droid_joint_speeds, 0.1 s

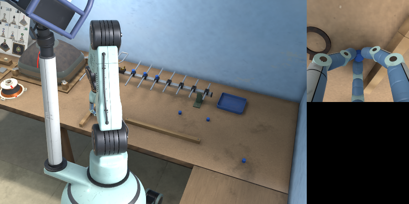R joints -38 14 131 -16 27 -32, 262 222 738, 0 1 -100, 11 99 1, 11, tips 0 -12 147, 13 7 147, -13 7 147. Torso joints 110. Base. Camera -751 -471 1915, 68 28 -68, 38 -92 0

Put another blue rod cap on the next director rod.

[-0.02, -0.16, -0.01, 0.08, 0.17, -0.07, 1.00, 0.000, 0.000, 0.000, 0.000, 0.000, 0.000, 0.000, 0.000, 0.000, 0.000, 0.000, 0.000, 0.00]
